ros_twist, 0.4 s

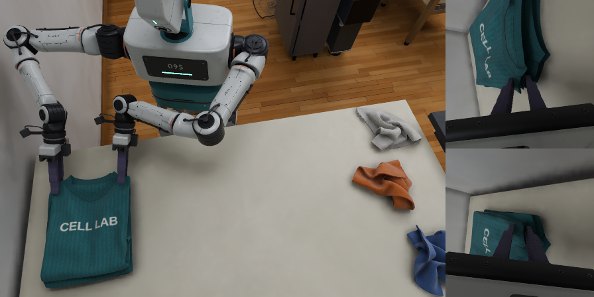R 507 -384 864, 73 -2 -69, -68 -20 -71, 28. L 445 -171 864, 73 -6 -69, -68 -20 -71, 27. Base. Camera 807 242 1871, -45 -7 -89, -12 99 -2

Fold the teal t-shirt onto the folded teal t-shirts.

right_twist: {linear: {x: -0.044, y: -0.013, z: 0.012}, angular: {x: -0.08, y: 0.30, z: 0.00}}
right_gripper: {position: 0.028}
left_twist: {linear: {x: -0.044, y: -0.013, z: 0.014}, angular: {x: -0.12, y: 0.28, z: -0.04}}
left_gripper: {position: 0.028}
cmd_vel: {linear: {x: 0.000, y: 0.000}, angular: {z: 0.000}}
